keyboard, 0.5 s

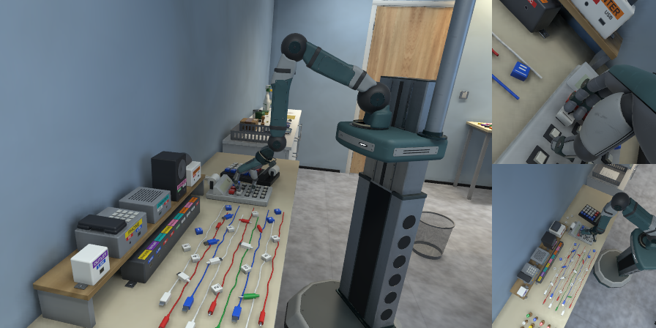R 21 516 1197, -1 100 1, -99 -1 13, 34, tips 15 21 124, 24 70 125, 6 71 124. Base. Camera 1373, 2 32 95, 100 -5 0

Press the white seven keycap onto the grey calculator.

> f3 z4 index 0 2 1 middle 1 1 1
